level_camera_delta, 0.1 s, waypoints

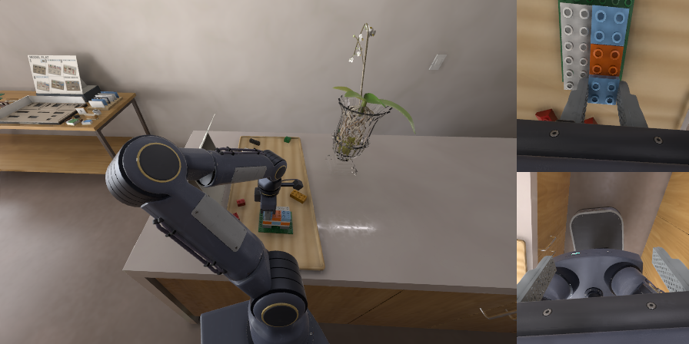R 404 233 -62, 0 100 0, 24 0 -97, 110. L 32 589 403, 0 100 0, -7 0 -100, 30. Base. Head 76 44. Camera 678, 0 70 72, 100 0 0

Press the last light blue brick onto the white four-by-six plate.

R500500498 L500518500500500500471 B500500500 E497499
